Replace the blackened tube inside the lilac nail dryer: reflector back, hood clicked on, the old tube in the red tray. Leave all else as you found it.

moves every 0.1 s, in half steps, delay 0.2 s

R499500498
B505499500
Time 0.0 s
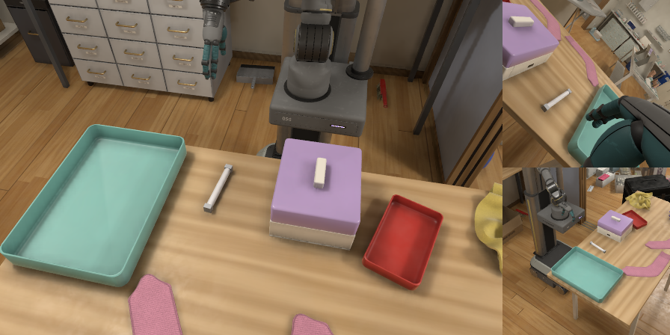C549 R478620436500600500477500403081t513490603i518589604m503590605e539578514

B518496500
B533491500
B545488500
B549488500
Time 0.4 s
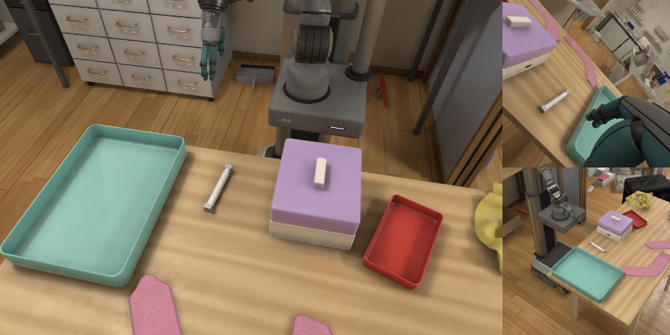C549 R477620433500600500477500403081t513490603i518589604m503590605e538578512

B544489500
B532492500
B515496500
hold
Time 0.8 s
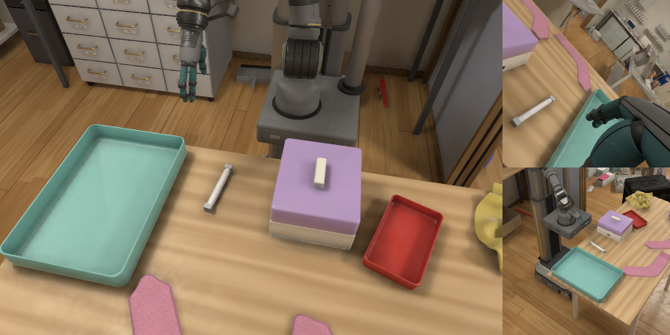C549 R467621415500600500477500403081t513490603i518589604m503590605e529578495

hold
hold
hold
hold
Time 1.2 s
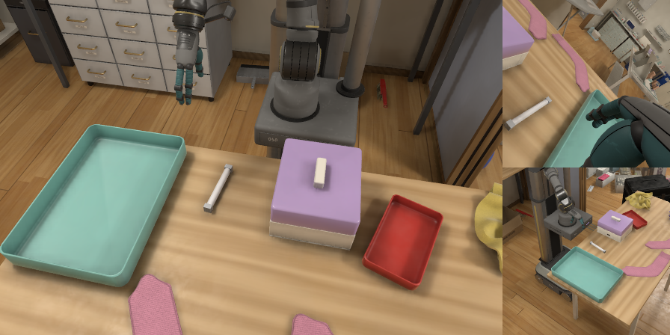C549 R467620413500600500477500403081t513490603i518589604m503590605e528578492

hold
R517500486500512500500t500505501i500495501m500494500
R537500472500524500500t500511501i500489501m500489500
R556500458500538500500t500511501i500488501m500488500
R566500451500544500500t500512500i500489500m500488500
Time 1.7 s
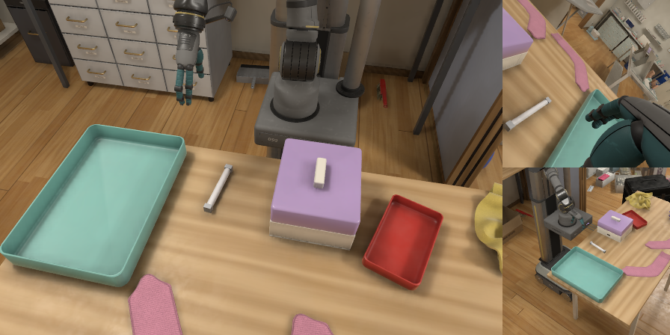C549 R468620413500600500475500403081t513492604i518586605m503586605e528578492

R569500449500546500500t500511500i500489500m500488500
R571500448500548500500t500512500i500489500m500488500
R573500447500548500500t500505500i500498500m500498500
R573500447500550500500t501522496i500488498m500493498
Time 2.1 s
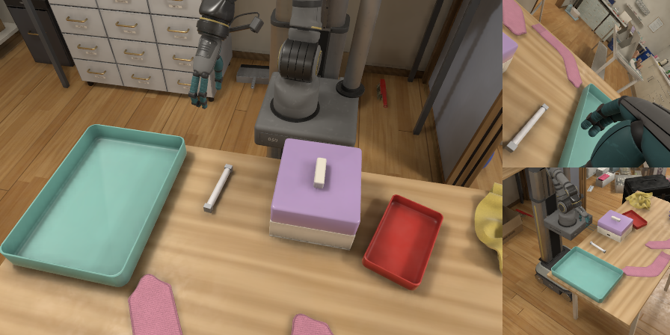C549 R478620406500600500453500412051t513507605i518571606m503571605e535578492

R573500447500548500500t500502500i500496500m500496500
R574500449499548498500t500503500i500496500m500497500
R573500447499548498500t500494501i500502501m500499501
R573500447499550498500i500501500
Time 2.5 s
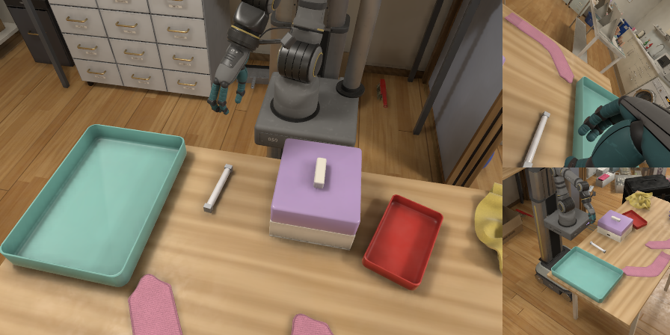C549 R490620398500600501432500427031t513519604i518562605m503564605e541577488

R571500448500550500500t500498500
R571498448498550501500
R573498447498548501500
R573500447497548500500
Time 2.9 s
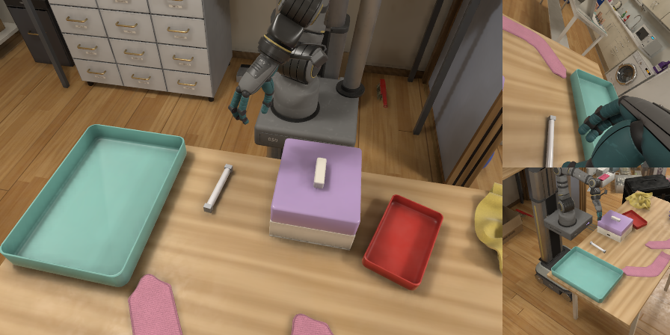C549 R501620390500600501415500448036t513515604i518563605m503564605e544576482

R573500447499548498500
R571500448499550498500
R571500448499550498500
R571500448500550500500
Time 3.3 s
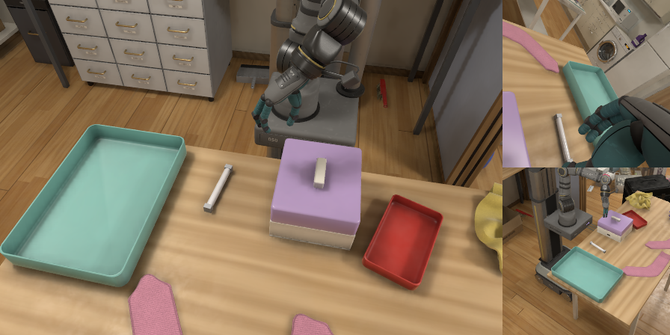C549 R513620382500600500404500472036t513515604i518563605m503564605e541574472

R571498448500548500500
R571498448500548500500
R566500451499544498500
R557502460500540500500
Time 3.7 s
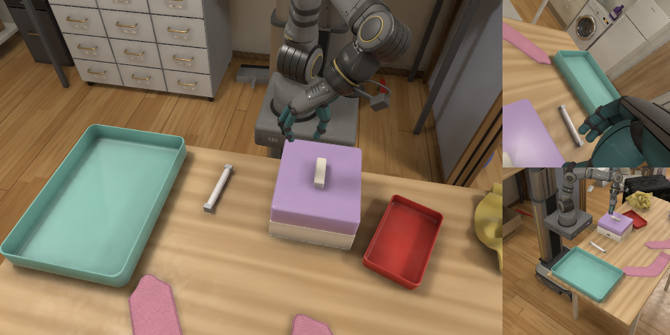C549 R525620374500600500400500498036t513515604i518563605m503564605e530574454

R539504473500528500500
hold
hold
hold
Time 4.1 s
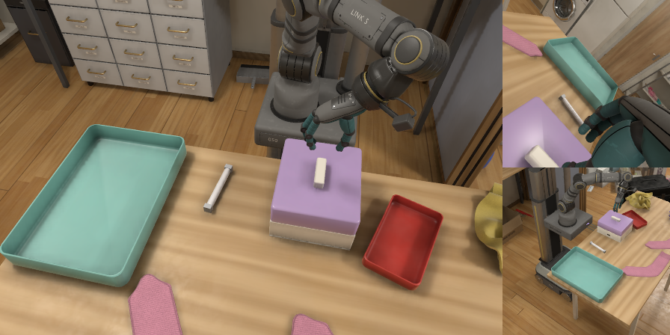C549 R533620368500600500402500519036t513515604i518563605m503564605e526580437

hold
hold
hold
R497498500
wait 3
R496520505
R495540511
R493562515
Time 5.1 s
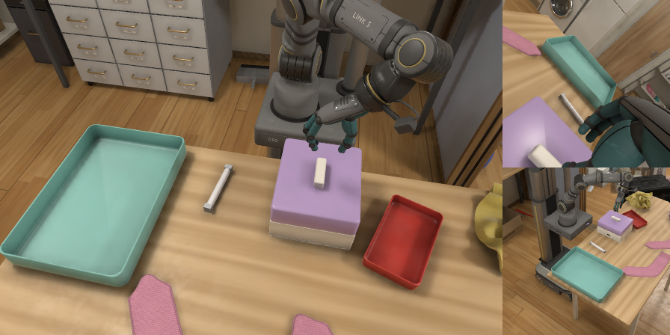C549 R534620367500600500402500520036t513515604i518563605m503564605e526581435

R494572516
R495574513
R495572511
R497564507
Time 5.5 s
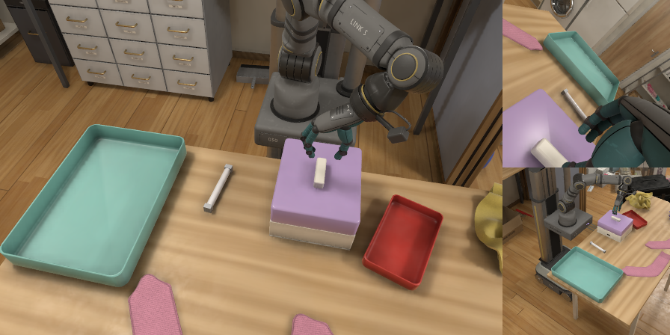C549 R533628369500600500402500520036t513515604i518563605m503564605e526580437

R498556504
R498538501
R498522501
hold
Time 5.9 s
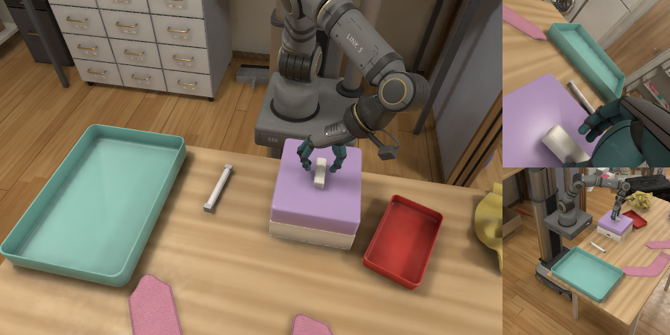C549 R533639370500600500402500520036t513515604i518563605m503564605e525580437

hold
hold
hold
Rt500505500i500495500m500495500
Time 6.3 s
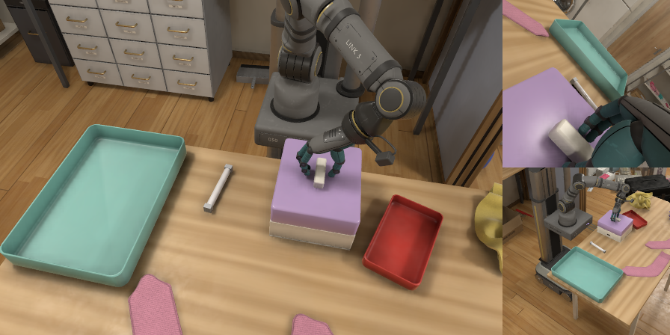C549 R533641370500600500402500520036t513515604i518563605m503564605e525580437

hold
Ri500495500m500495500
R497498500500502500500t500504500i500495500m500495500
Rt500504500i500495500m500495500
Rt500504500i500495500m500495500
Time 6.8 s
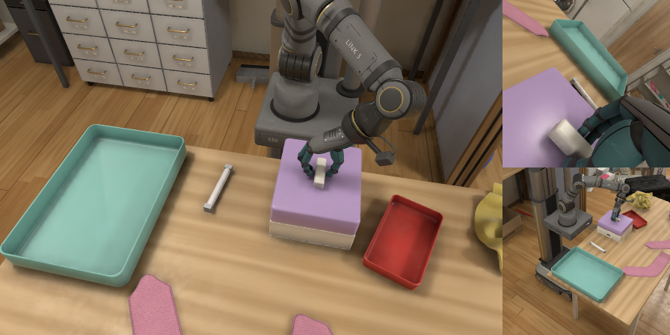C549 R533641370500600500402500520026t513519604i518558605m503558605e525580437

R500500500t500504500i500495500m500495500
Rt500499500i500495500m500495500
Ri500494500m500494500
Rt501519494i499488495m500494497
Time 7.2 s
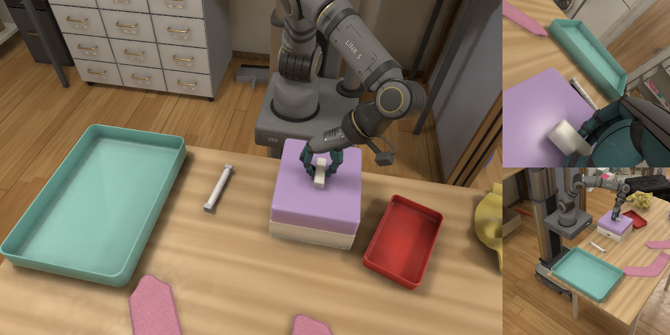C549 R533641370500600500402500521018t513522605i518553606m504553606e525580437

Rt504537483i499478489m500489494
Rt507547469i498470481m501484490
Rt507545471
Rt507545470i499469481m501483490
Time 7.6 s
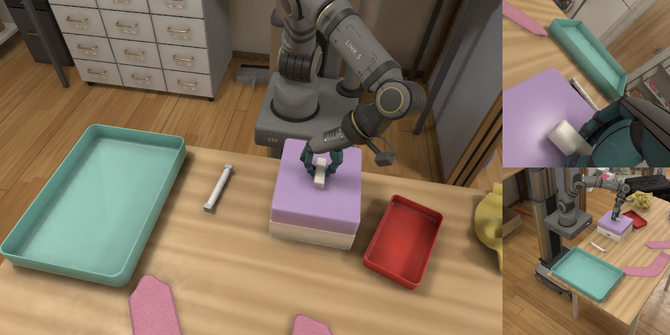C549 R533641370500600500402500521014t513524604i516550605m503551605e525580437

hold
Rt507545470
hold
hold
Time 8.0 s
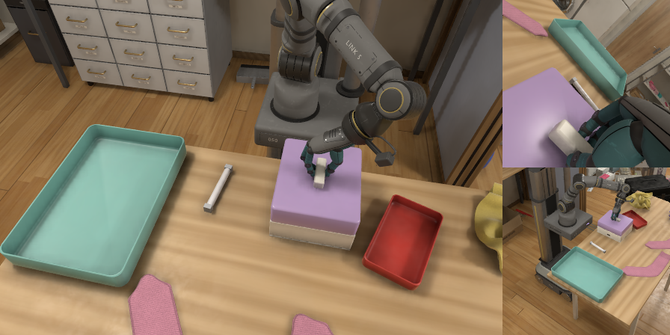C549 R533641370500600500402500521013t512525604i518550605m501551605e525580437

R498490501
R498480501
R498466501
R498458501
R498466501
hold
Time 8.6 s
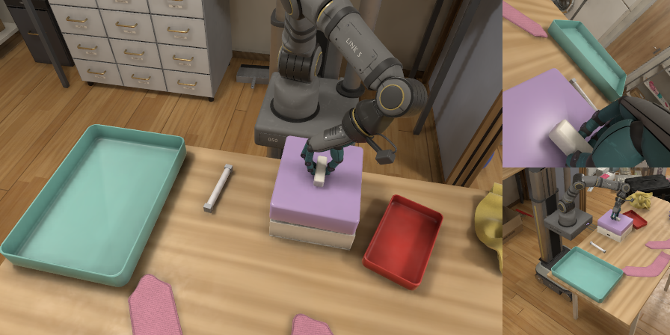C549 R533639370500600500402500521013t513525604i518550605m500550604e525580437

hold
hold
hold
R497474500
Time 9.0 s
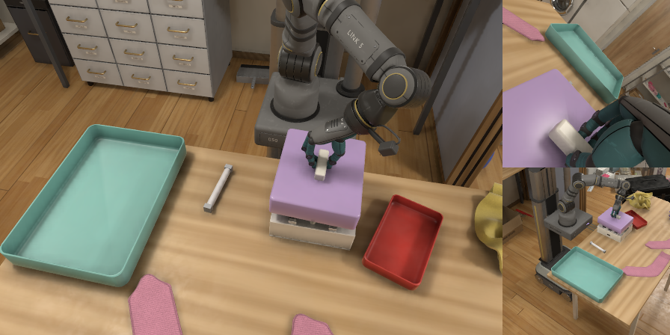C549 R533635371500600500402500521013t513524604i518550605m500550604e526580438

R488454501e495498506
R452446504
R410454511
R377470515500498500500t505545470m504484492
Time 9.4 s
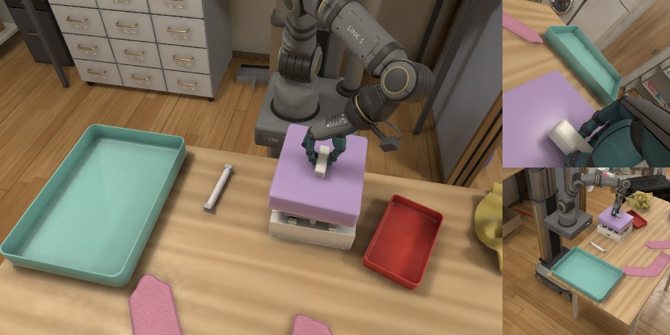C549 R533633370500600500402500521013t514524604i518550605m500550604e526580439

R362482518
R356490517
R354496519
R353498520500498500500
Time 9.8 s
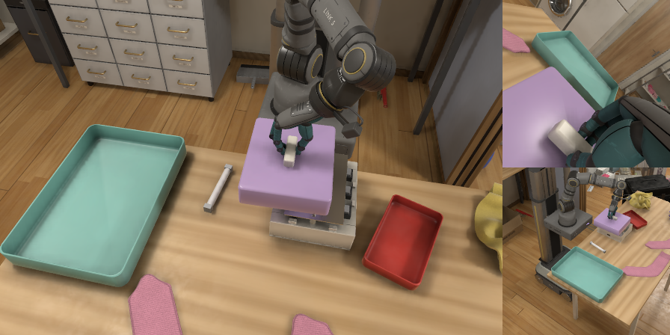C549 R514627372500600500402500520013t512525604i518550605m504551605e524577446

R353498520
R353498520
R354498519t513544471m499480489
R354498519501498502500
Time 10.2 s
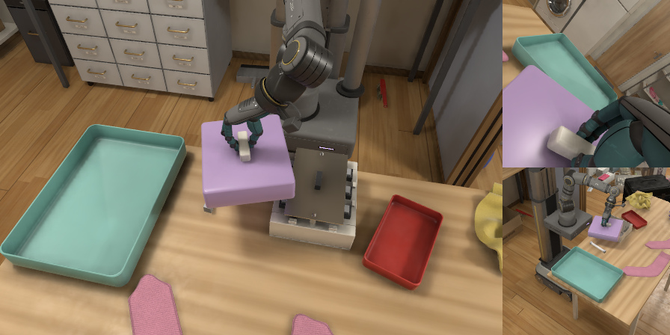C549 R491627375501600500402501519013t506526603i518549605m506553606e523575451

R354498519t517543471i498472482m499478488
R354498519e451512493
R354500519498498501500e444516490
R353500520t516544470
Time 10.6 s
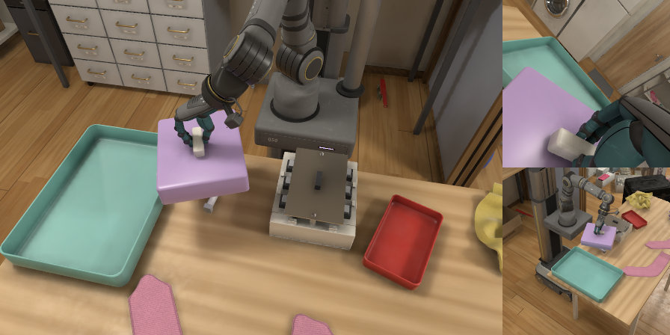C549 R468627378501600501402500518013t506525603i518548605m504553606e518576451

R354500519
R354504519
R358514516500498500500t516545469
R369540515
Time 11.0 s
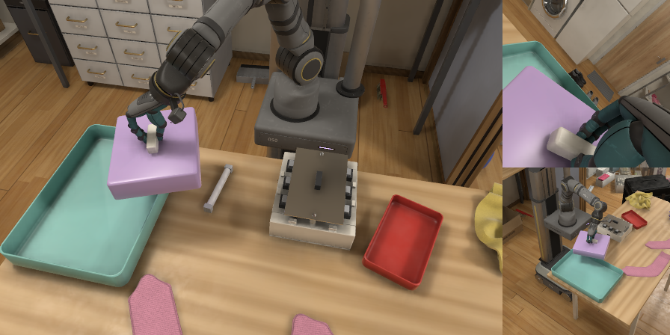C549 R445627381501600500402501518013t507525604i518548605m505553606e509579449

R387570513
R418600511i499470481m499482490
R446614506m499485492e459530494
R472608502
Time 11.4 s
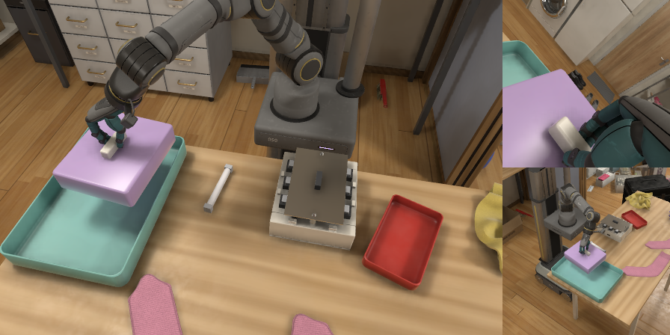C549 R425634383501600501401501517012t519524604i517550605m505548604e499586445

R489590498t497544470i500468480m498489493
R497566500t493542472
R502548499
R502542499500500500500t491539474i501466478m500492496
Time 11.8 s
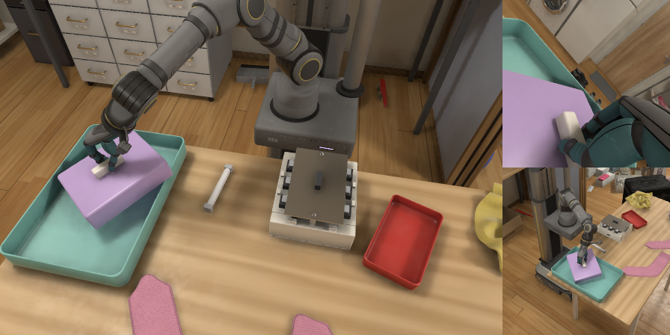C549 R420649384501600500401500517006t529529602i516551605m505544602e493590444

Rt493538474i501467480m501491495
hold
hold
hold
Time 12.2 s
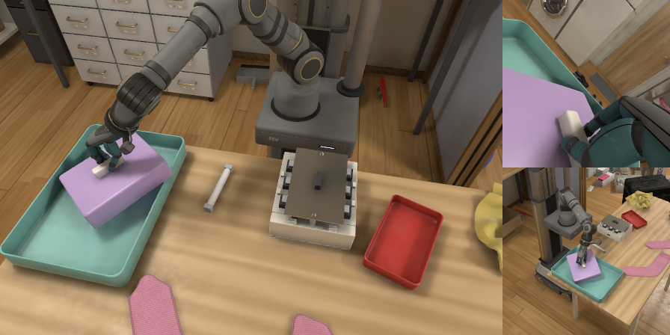C549 R420650384499600498401499516004t528531601i515553605m501543602e493589444

R499520496505500497500
R498500494505496497500
R498480494505492497500
R497464495504486499500
R497460495503476500500
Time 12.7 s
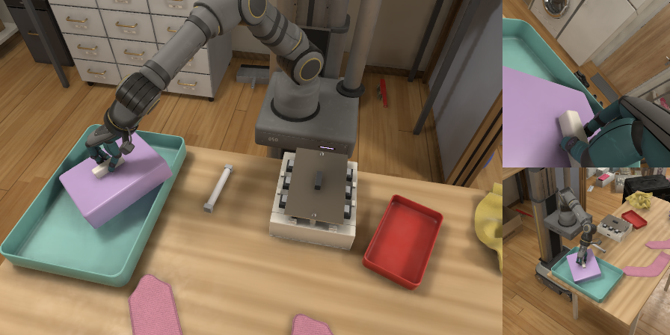C549 R420650384500600499401500515004t529531601i515553606m501543602e493589444

R495466496501464502500
R492482496500456500500
R489490495500450500500t490535476i501466479m502495497
R489494495500450500500
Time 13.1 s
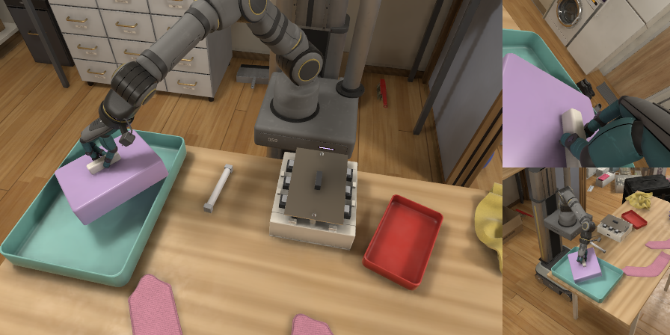C549 R419645383500600501400500501001t531534600i515553605m502541601e494588446

R489496495498448501500e484500536
R489498495498450501500
R489498495498454501500
R493496497500468500500
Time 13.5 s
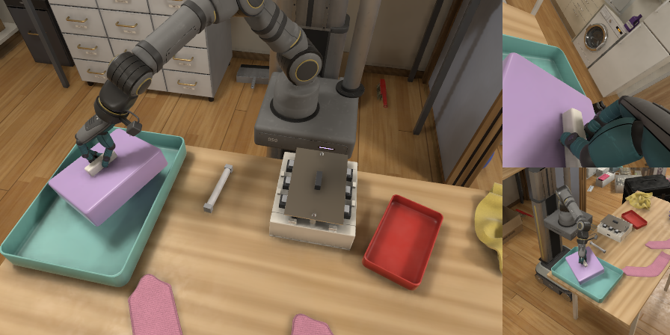C549 R418644382500600501404500474000t532534600i515553605m504541601e493587450

R496498498t488534477m501494496
hold
R499498498499498498500
hold
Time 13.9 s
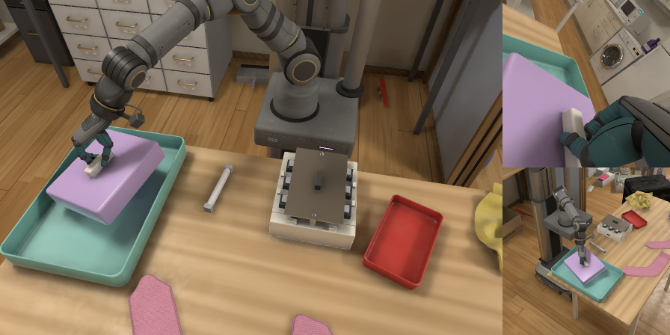C549 R417644382500600501409500457000t533534600i515552605m505541601e491588454

R500498500
hold
R501504502499496506500
R503512505499488516500
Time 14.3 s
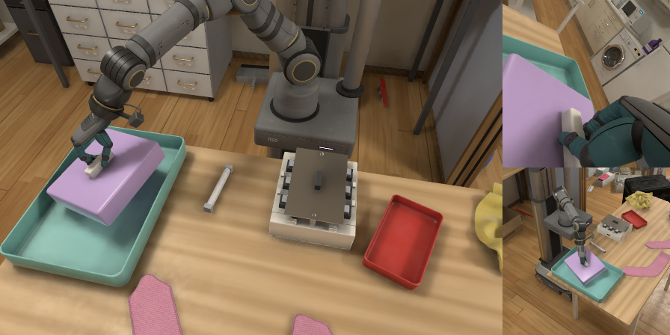C549 R416644382500600500410500457000t534533600i516552605m506541601e490588454

R505522511497478524500
R506528515496472529500t486535476i499467480
R508534514495474528500
R506540513496480522500
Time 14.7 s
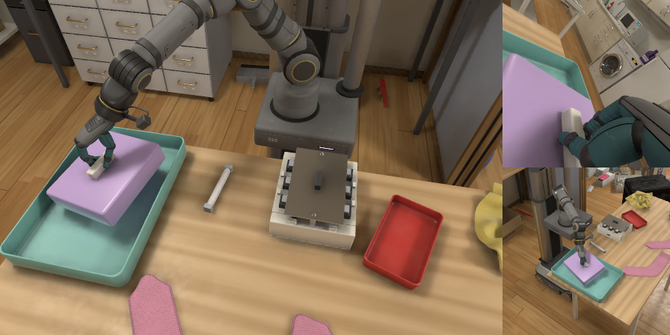C549 R417646383492600499413493451000t534533600i516552605m506541601e492587456

R506544505
R504542502499492506500
R501530502
R501518502
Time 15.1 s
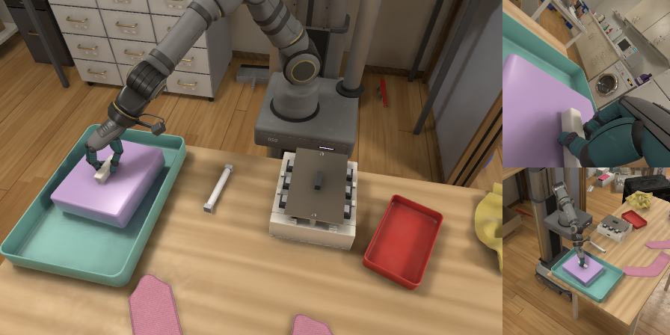C549 R417653384481598496420482442000t533533600i517552605m506541601e496584457

R500506500500500500500
hold
hold
Rt485535476
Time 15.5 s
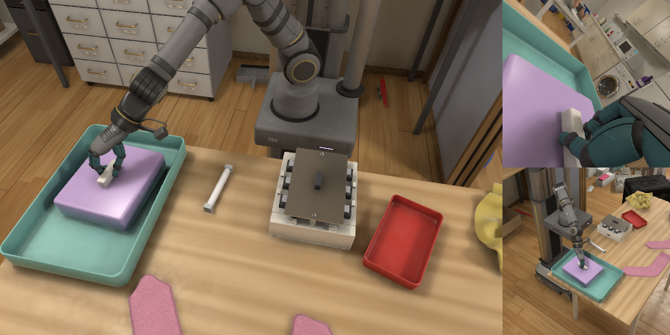C549 R417655385480598495421481441000t533533600i517552605m506541601e496584457

Rt488522489i500481491m499500500
Rt503489501i500511500m504516503
Rt509478499i499513499m503515502
R500500500t513476498i500512498m505514500
Rt512480497i499513498m505517500
Rt506485499i499505500m504513501
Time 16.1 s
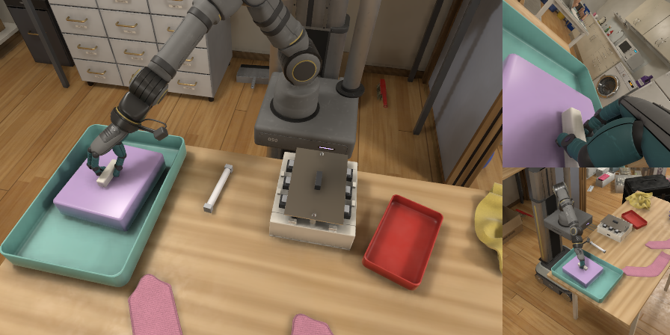C549 R417655385480598495421481441015t536528600i517560605m507550602e496584456

R502506499t496489502i498500501m503508502
Rt488493505m502503502
Rt485496505i498494501
Rt483502504
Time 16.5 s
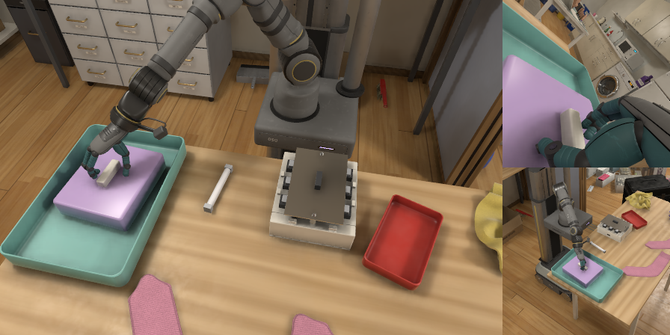C549 R417655385480598495421481441043t546512598i519572604m509562603e496584457

Rt482507501
Rt482508500
Rt486509498
Rt496508496
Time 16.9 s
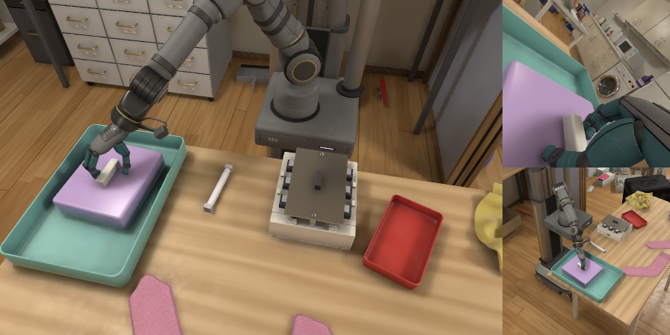C549 R418655384481598495421482442039t534514601i518569605m509562604e496584457

Rt508507495i498498500
R497486500502500499500t513503496
R497460500507500493500t517495500m501502500
R508430497511504485500t506486506i499499500m498503501
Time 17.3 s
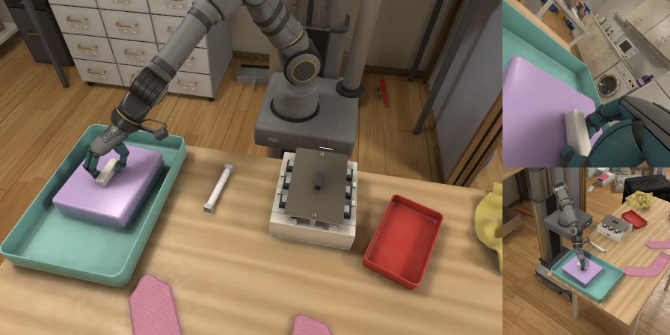C549 R417656385481598495421482441028t525525597i518568606m509563604e495584456

R533408492514508478500t498486507m496504501
R567406488513512476500t493490506m496503501
R601422483511520480500t494495503
R626448481507524485500m498501500e573464496
